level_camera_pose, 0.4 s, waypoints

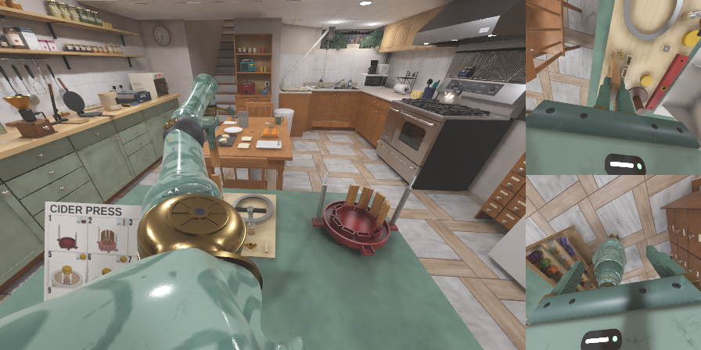R 346 283 -392, -1 100 1, -28 1 -96, 110. L -202 287 710, 0 100 0, -6 0 -100, 11. Base. Head 72 31. Camera 552, 0 51 86, 100 0 0
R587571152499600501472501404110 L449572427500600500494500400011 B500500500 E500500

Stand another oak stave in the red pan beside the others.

R586571152 L483577419500600500510500401000
